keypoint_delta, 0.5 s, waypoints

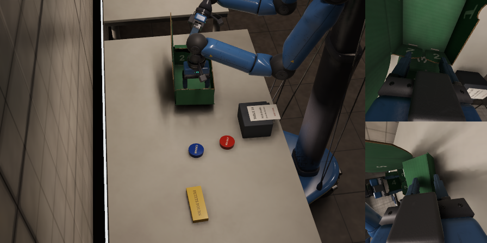R 28 1313 1602, -40 60 -69, -2 75 67, 40. L 49 1311 1322, 0 100 0, 100 0 6, 74. Base. Camera 2299, 0 75 66, 100 0 0

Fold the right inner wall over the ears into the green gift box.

R501476443500546530500521540 L504510500503501501494501500 B500500500
